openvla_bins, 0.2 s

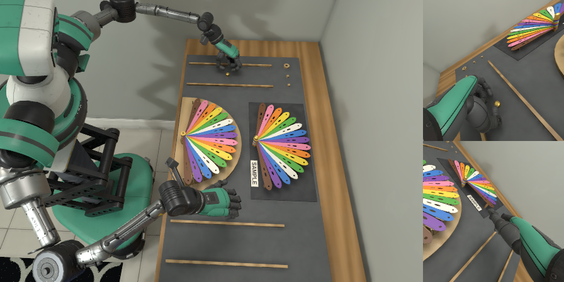R 8 191 871, 0 53 85, 95 -26 16, 0, tips 65 96 80, 23 80 105, 4 84 111, -14 79 106, -32 69 91. L 70 -294 1281, -3 70 71, -98 -17 13, 13, tips 17 -27 106, 17 -67 108, 6 -43 74, -10 -40 66, -21 -39 60. Base. Camera 1768, -1 -53 -85

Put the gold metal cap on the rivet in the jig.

128 128 128 128 128 128 0 128 128 128 128 128 128 128 128 128 128 128 128 128 128 128 128 131 132 128 128 128 37 128 128 128 128 128 128 128 128 128 128 128 128 128 128 128 128 128 128
